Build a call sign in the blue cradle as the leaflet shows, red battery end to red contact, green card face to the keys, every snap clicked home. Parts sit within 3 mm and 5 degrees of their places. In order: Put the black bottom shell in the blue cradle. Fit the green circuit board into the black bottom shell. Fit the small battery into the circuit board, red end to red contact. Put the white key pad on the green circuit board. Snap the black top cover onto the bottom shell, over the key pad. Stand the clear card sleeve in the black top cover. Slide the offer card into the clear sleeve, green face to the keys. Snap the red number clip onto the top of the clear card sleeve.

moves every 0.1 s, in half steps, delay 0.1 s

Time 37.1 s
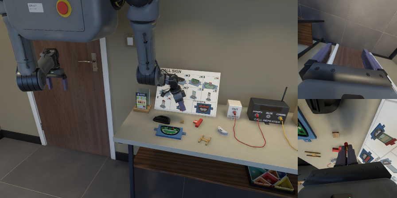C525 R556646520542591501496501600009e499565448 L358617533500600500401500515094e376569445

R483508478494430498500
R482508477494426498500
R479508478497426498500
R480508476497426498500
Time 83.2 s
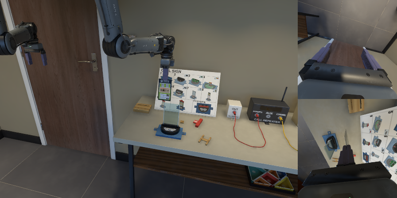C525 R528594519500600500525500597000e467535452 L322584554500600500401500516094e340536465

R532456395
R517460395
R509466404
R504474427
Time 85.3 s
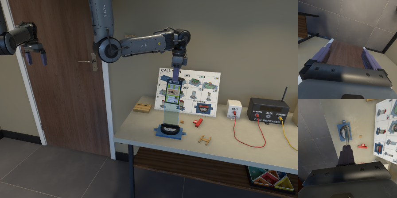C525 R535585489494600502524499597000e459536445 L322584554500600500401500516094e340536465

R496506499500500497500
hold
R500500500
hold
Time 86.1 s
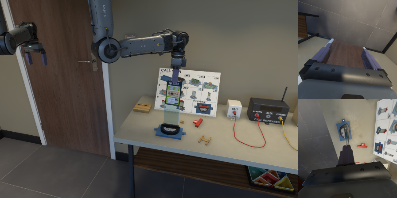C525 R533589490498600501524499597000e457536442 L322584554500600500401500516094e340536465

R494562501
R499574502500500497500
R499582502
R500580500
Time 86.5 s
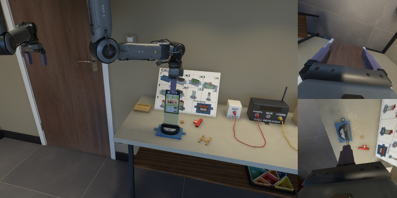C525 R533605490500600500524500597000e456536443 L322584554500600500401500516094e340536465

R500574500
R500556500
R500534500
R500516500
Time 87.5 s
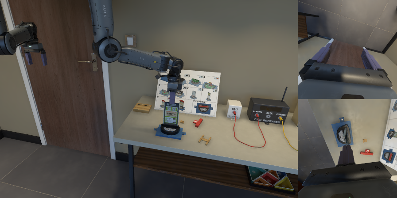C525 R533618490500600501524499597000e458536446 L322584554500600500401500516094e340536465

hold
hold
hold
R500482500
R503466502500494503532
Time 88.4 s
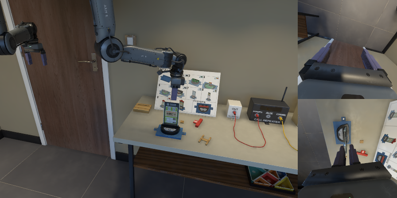C525 R536611492495600500497500600028e464536448 L322584554500600500401500516094e340536465

R532490517495428514500
R533490518496428512500
R533490516495428511500
R533490516492428511500
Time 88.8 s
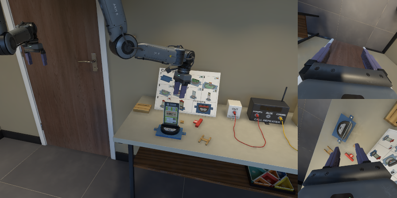C525 R543609496488599493450500587048e476534452 L322584554500600500401500516094e340536465

R536490515490430510500
R537490516490430508500
R537490516489428505500
R537488516488428504500
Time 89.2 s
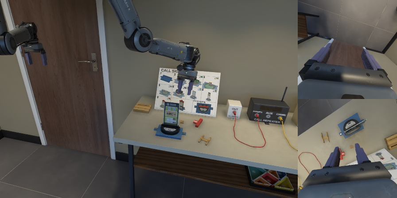C525 R550607499488597479412500547048e491528457 L322584554500600500401500516094e340536465

R540488516486430502500
R542490517487430501500
R541490519488428499500
R541490519488428496500
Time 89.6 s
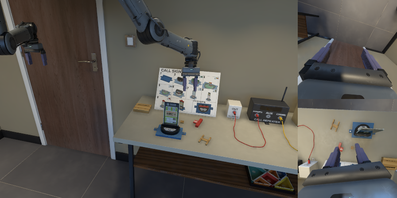C525 R559605503502594466400500494048e503520461 L322584554500600500401500516094e340536465

R542490520489430495500
R543488523489430495500
R540490523490432493500
R537490524493436493500
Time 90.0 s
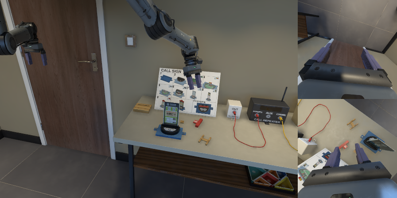C525 R570602508528589465422500437048e512514461 L322584554500600500401500516094e340536465

R529494518495450494500
R519496511496466495500
R508498506500484497500
R502500501501496498500
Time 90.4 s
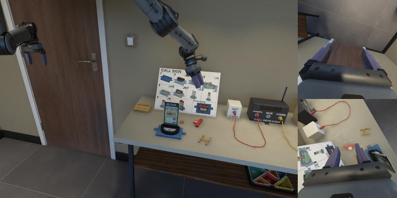C525 R575601511542587473446499416048e515512459 L322584554500600500401500516094e340536465

hold
hold
R500502500 L500504500
R500510500e502508504 L500510500e500512500
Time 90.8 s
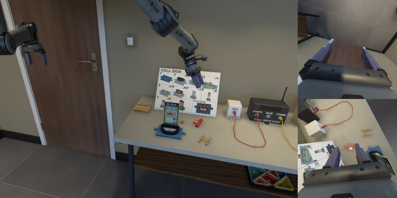C525 R576601511543587474448500415048e515512458 L322584554500600500401500516094e340536465

R500520500e503520502 L500522500e500524500
R500530500e500534500 L500532500e500534500
R500540500e499540502 L500540500e500538500
R499550502e498540506 L500548500e500540500
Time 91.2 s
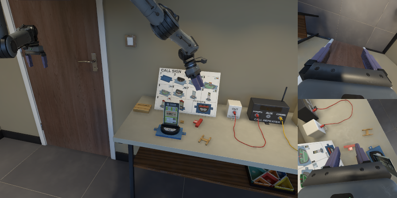C525 R576605511543586474448500415048e515516458 L322589554500600500401500516094e340540465

R500548500e498540506 L500548500e500540500
R500544500e499540504 L500544500e500540500
R500542500e499540502 L500540500e500540500
R502538501e500540500 L500538500e500540500
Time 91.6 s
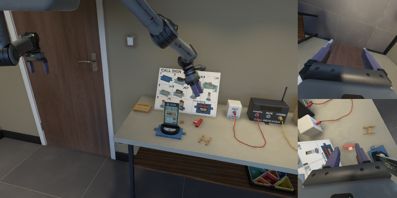C525 R576617511543587474448500415048e515527459 L322600554500600500401500516094e340551465

R500538500e500540500 L500538500e500540500
R500536500e501540498 L500538500e500540500
R500538500e500540500 L500538500e500540500
R501542498e499540502 L500540500e500540500
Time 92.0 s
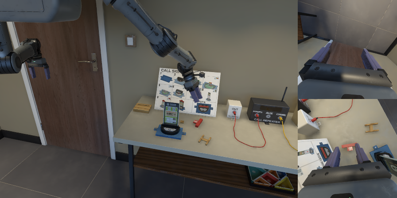C525 R575625511543587474448500415048e515533459 L322608554500600500401500516094e340558465

R500540500e500540500 L500540500e500540500
R500538500e500540500 L500538500e500540500
R500538500e500540500 L500538500e500540500
R500538500e500540500 L500538500e500540500
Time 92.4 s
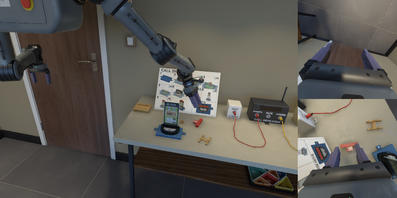C525 R576634511543587474448500415048e515542459 L322617554500600500401500516094e340567465

R500540500e500540500 L500540500e500540500
R500540500e500540500 L500540500e500540500
R500540500e499540502 L500540500e500540500
R500538500e500540500 L500538500e500540500
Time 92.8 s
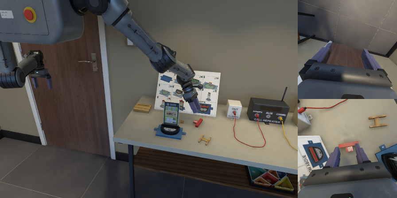C525 R576644511543587474448500415048e515553459 L322627554500600500401500516094e340578465

R500534500e501540498 L500534500e500540500
R500524500e502538494 L500526500e500540500
R500514500e501524496 L500514500e500524500
Re500508500
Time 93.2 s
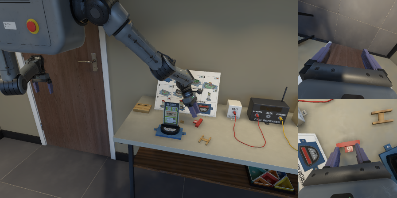C525 R576650511543586474448500415048e515561458 L322633554500600500401500516094e340586465

hold
hold
hold
R498514499 L500502500
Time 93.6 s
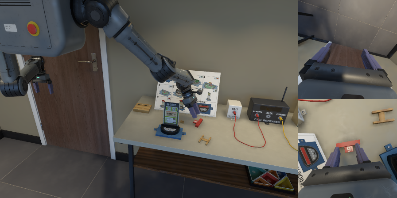C525 R576650511543587474448500415048e515561458 L322633554500600500401500516094e340586465

R498528499
R497540500
R497544500
R498536499
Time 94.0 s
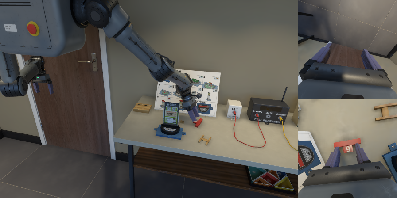C525 R575657511543587474448500415048e514561461 L322633554500600500401500516094e339586465

R500522500
R502510501
hold
hold
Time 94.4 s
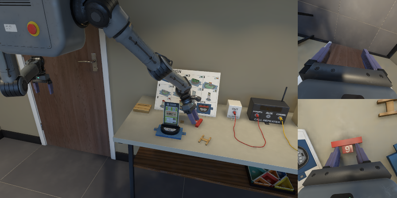C525 R575661511543587474448500415048e512561466 L322633554500600500401500516094e339586465

R498500499499498502472
hold
R500500500500500500500
hold
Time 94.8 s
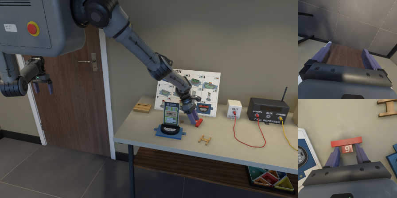C525 R575661511542587474448499414046e512561466 L322633554500600500401500516094e339586465

hold
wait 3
R500498500 L500498500
R500490500e498492499 L500490500e500490500
R501480498e499478502 L500478500e500478500
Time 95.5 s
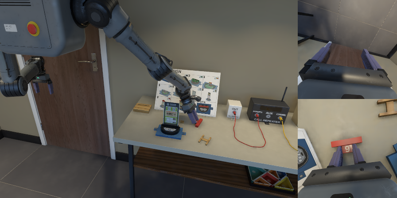C525 R575661511542587474448499414033e512561465 L322633554500600500401500516094e340585465

R500470500e499466502 L500468500e500466500
R500460500e501462498 L500460500e500460500
R500450500e503458492 L500452500e500458500
R500448500e503458492 L500450500e500458500
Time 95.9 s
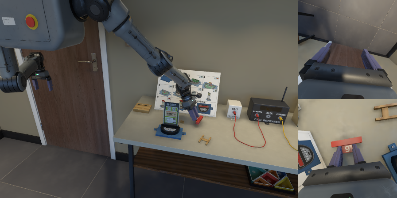C525 R575654511543587474448500414033e512555465 L322626554500600500401500516094e340579465

R500452500e502458497 L500454500e500458500
R500458500e500458500 L500458500e500458500
R501460498e500458500 L500460500e500458500
R500458500e500458500 L500460500e500458500
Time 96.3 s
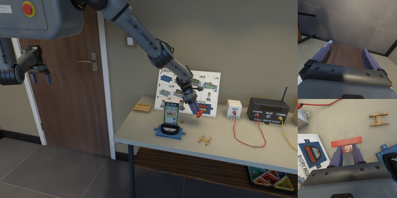C525 R575643511542587474448500414033e513543464 L322615554500600500401500516094e340567465

R500458500e500458500 L500458500e500458500
R500458500e500458500 L500458500e500458500
R500458500e500458500 L500458500e500458500
R500458500e500458500 L500460500e500458500
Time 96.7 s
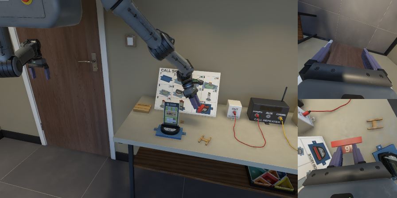C525 R575634511542587474448500414033e513536464 L322606554500600500401500516094e340560465

R501460498e499458502 L500460500e500458500
R500458500e500458500 L500458500e500458500
R500460500e500458503 L500460500e500458500
R500460500e500458500 L500460500e500460500
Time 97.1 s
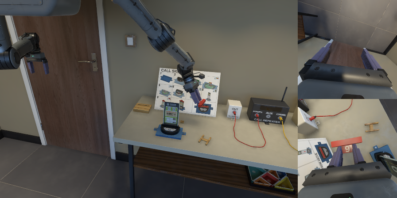C525 R575625511542587474448500414033e513527464 L322597554500600500401500516094e340551465

R500458500e500460500 L500460500e500460500
R500460500e499460502 L500460500e500460500
R500464500e498460506 L500464500e500460500
R500472500e495460511 L500472500e500460500
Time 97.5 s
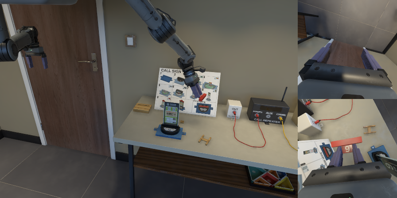C525 R575616511542587474448499414033e513518464 L322588554500600500401500516094e340542465

R500482500e496472509 L500482500e500472500
Re498488503 L500492500
hold
hold
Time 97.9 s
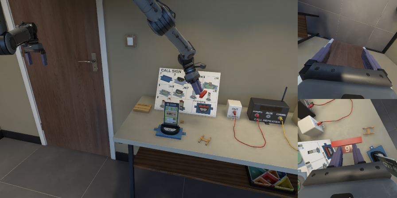C525 R575612511542587474448500414033e512511466 L322584554500600500401500516094e340536465

hold
hold
R487492494506510509500
R472482488513520519500
R457468477524532532500e514504444
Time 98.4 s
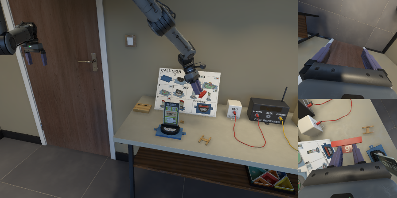C525 R573611510537589475444500417033e513512461 L322584554500600500401500516094e340536465

R442458472533542540500e510506436
R438456469542546541500
R434468469547550540500
R434480469550550537500e466532413
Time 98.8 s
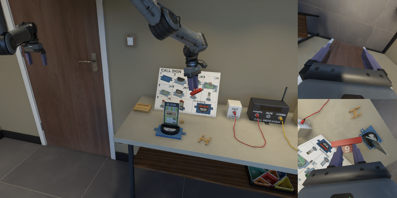C525 R562603506510599491424501435033e513515450 L322584554500600500401500516094e340536465

R439490472553550532500
R441494476557550527500
R442498474560550522500
R445506474563550515500
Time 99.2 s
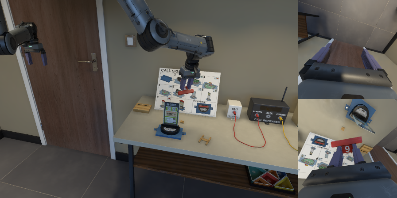C525 R547600499489593536404500472033e495526425 L322584554500600500401500516094e340536465

R452514471563550507500e348540442
R455522471560550501500e348532470
R459528471557548496500e365520491
R469524474545538492500
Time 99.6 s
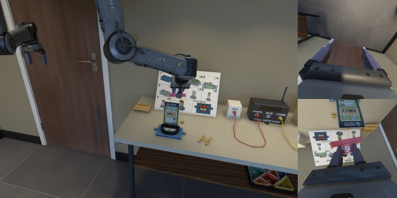C525 R538603494503570572400499504033e471531417 L322584554500600500401500516094e340536465

R479516481529526493500
R491506491515512496500
R498502499506504499500
hold
